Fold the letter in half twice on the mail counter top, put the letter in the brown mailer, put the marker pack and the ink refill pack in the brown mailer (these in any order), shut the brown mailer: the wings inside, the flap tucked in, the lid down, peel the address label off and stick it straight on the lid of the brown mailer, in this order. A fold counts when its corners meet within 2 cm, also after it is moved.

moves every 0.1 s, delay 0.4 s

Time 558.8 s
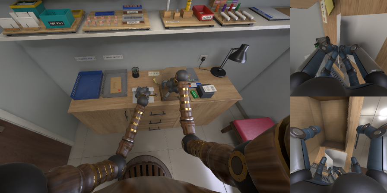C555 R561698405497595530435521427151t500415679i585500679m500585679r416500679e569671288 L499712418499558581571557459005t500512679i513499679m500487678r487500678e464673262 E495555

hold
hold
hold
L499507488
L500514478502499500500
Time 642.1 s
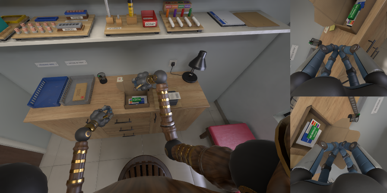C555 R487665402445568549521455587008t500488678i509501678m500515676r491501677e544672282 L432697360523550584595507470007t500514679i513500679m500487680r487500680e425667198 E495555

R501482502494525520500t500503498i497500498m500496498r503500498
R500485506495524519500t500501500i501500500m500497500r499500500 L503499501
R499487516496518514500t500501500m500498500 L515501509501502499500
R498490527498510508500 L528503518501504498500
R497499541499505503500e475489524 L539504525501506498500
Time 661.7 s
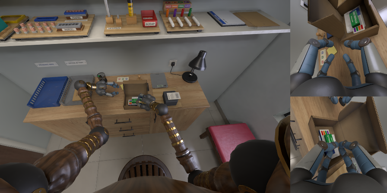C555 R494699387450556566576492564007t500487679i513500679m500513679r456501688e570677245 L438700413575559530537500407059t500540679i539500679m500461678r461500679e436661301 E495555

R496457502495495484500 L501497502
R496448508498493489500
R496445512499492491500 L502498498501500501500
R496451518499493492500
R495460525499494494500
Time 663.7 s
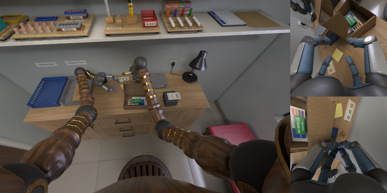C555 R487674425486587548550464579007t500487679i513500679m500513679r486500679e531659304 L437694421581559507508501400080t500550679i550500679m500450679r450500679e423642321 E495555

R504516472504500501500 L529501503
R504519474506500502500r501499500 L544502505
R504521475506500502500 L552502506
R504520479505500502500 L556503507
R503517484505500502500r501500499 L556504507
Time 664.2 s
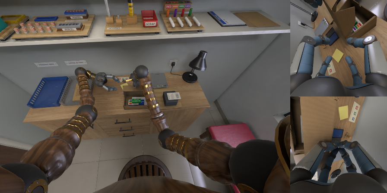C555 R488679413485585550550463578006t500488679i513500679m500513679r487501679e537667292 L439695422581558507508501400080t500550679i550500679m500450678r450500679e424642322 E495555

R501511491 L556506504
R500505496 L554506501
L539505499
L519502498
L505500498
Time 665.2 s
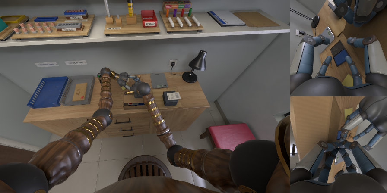C555 R489689401482579558552457574006t500488679i513500679m500513679r487500679e547674274 L483699426581559507508501400080t500550679i550500679m500450678r450500679e444647319 E495555

hold
L500498498
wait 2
L506506492
L510512486
R501498499 L509513488
R501494499 L504509495
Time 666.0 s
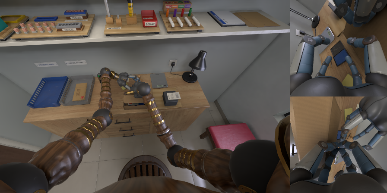C555 R489689401482579559552457574006t500488679i513500679m500513679r487500679e547674274 L482699426581559507508501400080t500550679i550500679m500450678r450500679e444648318 E495555

R501487498 L501504498
R501481494 L500503498
R502484480
R502493465 Lt500502500
R499504461503502500500 L501500498
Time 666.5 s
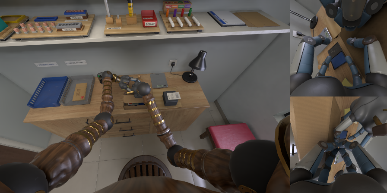C555 R489689401482579559552457574006t500487679i513500679m500513679r487500679e547674274 L485704422581559507508501400079t500549679i550500679m500450678r450500679e445651315 E495555

R496512463506503501500 Lt500503500
R492518466508504502500 Lt500504501
R489521468509506503500
R488522469510506503500
R489521471510505502500
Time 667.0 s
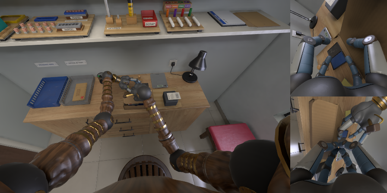C555 R489684389483578561553455572006t500487679i513500679m500513679r487500679e551676267 L485705422581558507508500400078t500548678i550500679m500450678r450500679e445651315 E495555

R494513481506503501500 Lt500504501
R498504493
hold
Lt500503501
hold
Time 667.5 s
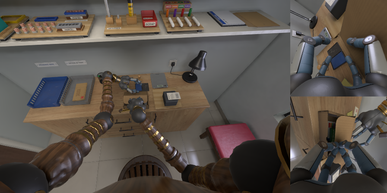C555 R484693374486567573560447560006t500487679i513500679m500513679r487500679e564677249 L485705422581558507508501400079t500549678i550500679m500450678r450500679e445651315 E495555

Lt500502501
hold
hold
R501499499
hold
R501499499 Lt500502501
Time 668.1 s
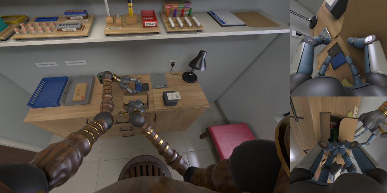C555 R483695371487564575562446557007t500487679i513500679m500513679r487500679e565677248 L485705422581559507508500400080t500550679i550500679m500450678r450500679e445651315 E495555

R501499499
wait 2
R500504500502502500500 L502501497501501500500
R499508501503504501500 L503502495501503500500
R498509501503504501500 L503502494500504501500
R498509502504503501500 L502502494500504501500
R499510504508502501500 L502502495t500505501
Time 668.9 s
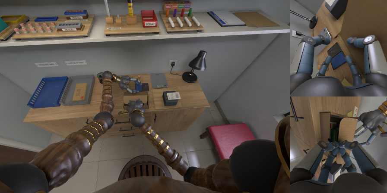C555 R484695371487564575562446557007t500487679i513500679m500513679r487500679e565677248 L485705422581559506508500400080t500550679i550500679m500450678r450500679e445651315 E495555

R500512507511501501500r502501499 L501502496t500506501
R500512509513500501500r503501499
R500511510514500502500e507499498 Lt500508502
R500509509514500502500r504502499
R500508509512500502500m501500501r504502498 L500503497t500509502
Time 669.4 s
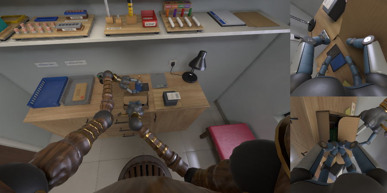C555 R483701373491556582566441547006t500487679i513500679m499512679r486499680e566677247 L486705421581559502502500400077t500547678i550500679m500450678r450500679e445649317 E495555

R501507507509500501500m502500501 L500503497501501500500t500509502
R500506504506499500500r505502497 L501504496t500509502
R500506501504499500500 L500504496503500500500t500510502
R501505498r502501499 L500504495505500500500
R501504496m501502501r501500500 L501504494506500501500
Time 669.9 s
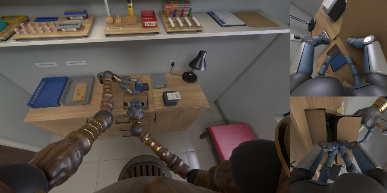C555 R483706379490535593568434532005t500487679i513500679m499512679r486499680e569677245 L486705421581559502502500400078t500547678i550500679m500450678r450500679e445649317 E495555

R500503495 L501503494508500501500
R500502495 L501502494509500500500
R501501496 L501503494508500500500
R501500498m502503501 L501503496506501501500
L501503497
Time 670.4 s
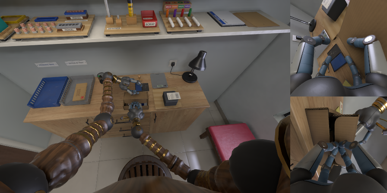C555 R483709379490530595568432529005t500487679i513500679m500511679r487500680e569677245 L486706420581559506502507400080t500550679i550500679m500450678r450500679e445652314 E495555

R500499500
hold
hold
R500500500 L500503496505500500500
R500501499m501503501 L500503494509500501500
R500501498 L501504493511500501500
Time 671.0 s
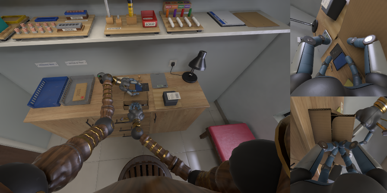C555 R483710377490530595568432529005t500487679i513500679m500512679r487500680e570677244 L486706420581558511502516401080t500550679i550500679m500450678r450500679e446656309 E495555

R501500496 L501505492512500501500
R503495486 L501506491516500501500
R507491477499501502500m502504502 L501506490520500501500
R524492478494503508500m501501501 L501504490522500501500t500506502
R542495484489505515500m500498500r501500499 L501502490520500501500
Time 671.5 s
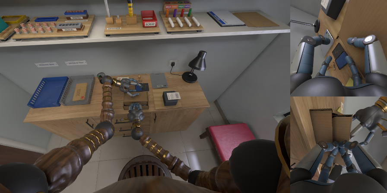C555 R483710377490530595568432529005t500487679i512499679m500512678r487500680e570677244 L486705419581556517502527404080t500550679i550500679m500450678r450500679e446659305 E495555

R554497490487506519500m499497499e532491473 L501503493513500501500t500504501
R558498494487506520500e532489473 L500503498506500500500
R558499496486506520500e531487474 L500494502
R558499495486506520500e530485476 L500484504
R557498493486506520500e531484479 L500478503t500502501
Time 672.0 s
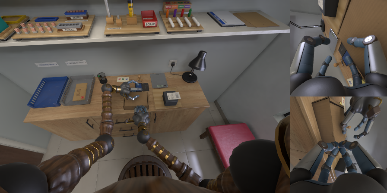C555 R493707368489537592576444532008t500487679i513500679m501515680r487500680e580675235 L487706415580550533501554416081t500551679i550500679m500450678r450500679e446668289 E495555

R554498493487506518500e531484484 L500478501t500496499
R535498495492504512500e521489492 L500486500t500494499
R516499497497502506500e509496498
Re501500500
hold
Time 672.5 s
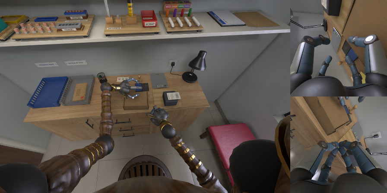C555 R527707363480556580595490531007t500487679i513500679m500513679r487500679e597667220 L486699416580548536501558419086t500555680i550500679m500450678r450500679e446668287 E495555

hold
hold
R500500499
hold
hold
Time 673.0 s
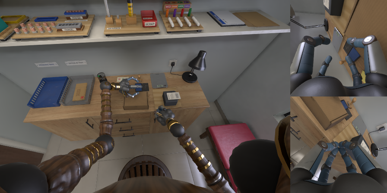C555 R534707363477558578596500528007t500487679i513500679m500513679r487500679e603664218 L486697416580548536501559419080t500550679i550500679m500450678r450500679e446668288 E495555

R499500499
L499499499
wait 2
R517495495494499500500t500498500i502500500m500502500r498500500 L480496489493491497500t500496499i497500500m500502500r502500500
R534491491489498500500t500492500i508500500m500507500r492500500e529488506 L461493479486481494500t500490499i492500500m500508500r508500500
R539489488487496500500t500487500i513500500m500513500r487500500e536484508 L453492474483478492500t500487500i488500500m500511500r512500500
R539489489487496500500t500488500i513500500m500513500r487500500e533485509 L454491474483478492500t500488500i488500500m500511500r512500500
R539489490487497500500m500509500e530485510 L454492476483478492500t500488500i488500500m500511500r512500500
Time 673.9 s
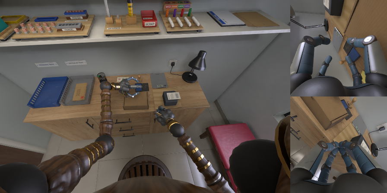C555 R534707363477558578596500528007t500487679i513500679m500513679r487500679e603664218 L486697416580548536501559419080t500550679i550500679m500450678r450500679e446668288 E495555

R539489491487497500500e529485511 L454493477483479492500t500488500i488500500m500511500r512500500
R539490491487496500500e529484512 L454492477483479492500t500488500i487500500m500512500r512500500
R539490491487496500500e528483512 L454492477484478493500t500488500i487500500m500512500r513500500
R539489490487497500500e527482513 L455492476484479493500t500488500i487500500m500512500r513500500
R539489490487497500500e527481513 L454492476483479493500t500494500i487500500m500513500r513500500
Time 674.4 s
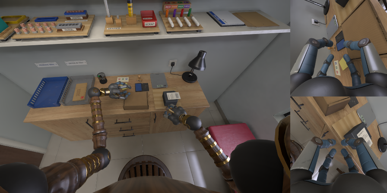C555 R552703358473573563594506532031t500474679i525500679m500525679r475500679e620656221 L465693406570551549537533413055t500535679i538500679m500461679r462500679e441674271 E495555

R539490490488497500500e526480514 L454492477483479492500t500494500i493500499m500511500r507500499
R537491491488497499500e524480514 L457492479484480493500i495500499m500506499r506500499
R524494494492498499500e516487512 L471495486489486496500t500497499i495500498m500504498r505500498
R510497498496499500500e507494507 L486498493495494498500t500499500i498500500m500502500r502500500
Lr501500500
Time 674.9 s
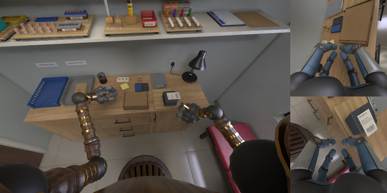C555 R576697351469586539592517536036t500473679i528500679m500528679r472500679e636645227 L437689393554561558575497434016t500516679i518500680m500480680r482500680e438676261 E495555

R500499499 L499499499500500500500m500501500
hold
hold
hold
R499499499
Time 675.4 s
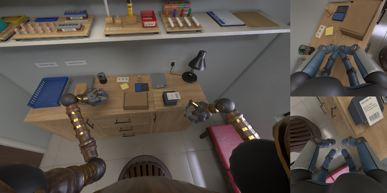C555 R587695348467591527590522537036t500473679i528500679m500528679r472500679e643639231 L423687387546567558586481453007t500513679i513500679m500486679r487500679e437676260 E495555

L498500500
R498498499
hold
L499500499
hold
hold
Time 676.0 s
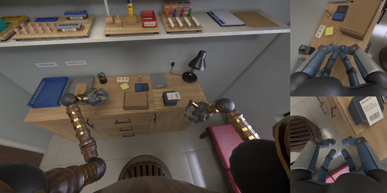C555 R587695348468591527591521537036t500473679i528500679m500528679r472500679e643639231 L423688387546567558586481453006t500513680i513500680m500487679r487500679e437676260 E495555

B503499500
B513495500
B526491500
B537488501
B541486501
B540486500
B532489500
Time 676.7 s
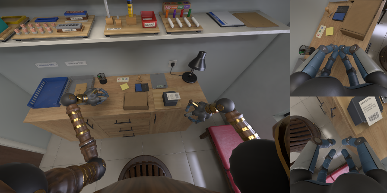C554 R587694349468591528591521537036t500473679i528500679m500528679r472500679e643639233 L423687388546567558586481453006t500513680i513500680m500487679r487500679e437676262 E495555

B520493500
hold
hold
hold
hold
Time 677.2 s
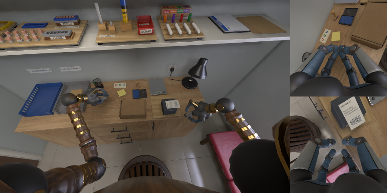C555 R586696347467591527590522537036t500473679i528500679m500528679r472500679e642639228 L423688386546567558586481453006t500513680i513500680m500487679r487500679e436676258 E495555

hold
hold
hold
hold
hold
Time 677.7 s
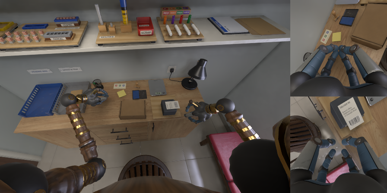C554 R587694348468591528591521537036t500473679i528500679m500528679r472500679e643639232 L423687387546567558586481453006t500513680i513500680m500487679r487500679e437676261 E495555

hold
R500502506508490501500
R500506513516480503500
R501507515519476504500
R501507515519476503500
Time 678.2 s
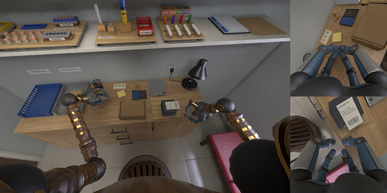C555 R586695348468591527591521537036t500473679i528500679m500528679r472500679e643639230 L423688387546567558586481453006t500513680i513500680m500487679r487500679e437676260 E495555

R501507515519476503500
R501506515519476504500
R501506516519476504500
R501506516519477503500
R500506516519477503500
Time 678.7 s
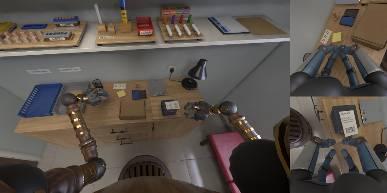C555 R586698355453581536572511568036t500473679i528500679m500528679r472500679e644637228 L423688387546567558586481453006t500513680i513500680m500487679r487500679e437676260 E495555

R500507515519477503500
R501507516519476503500
R500506516519476503500
R500506517519476503500
R500507517520477502500
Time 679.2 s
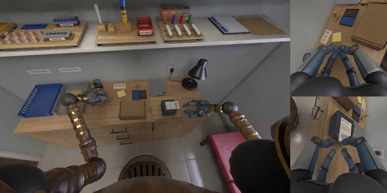C555 R587701363434566536539488591036t500473679i528500679m500528679r472500679e643640236 L423688387546567558586481453006t500513680i513500680m500487679r487500679e437676260 E495555

R499507517519477502500e497499550
R499505516518477502500e498494553
R500503511513484502500e497495539
R500501504506493501500
hold
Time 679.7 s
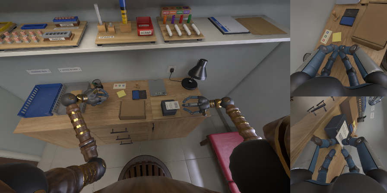C555 R587705373415549521494452588036t500473679i528500679m500528679r472500679e639646257 L423688387546567558586481453006t500513680i513500680m500487679r487500679e437676260 E495555

R499498498501500499500
hold
hold
R499500500
hold
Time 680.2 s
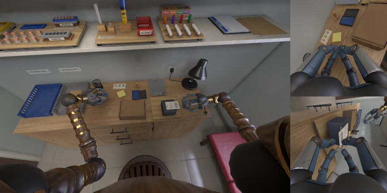C555 R587706377410543508476436573036t500473679i528500679m500528679r472500679e638644273 L423688387546567558586481453006t500513680i513500680m500487679r487500679e437676259 E495555

R495500498t500506500i495500500m500494500r505500500
R487502497
R480503497t500506500i495500500m500494500r506500500
R478504497t500506500i495500500m500494500r506500500
R480504497t500506500i495500500m500494500r506500500
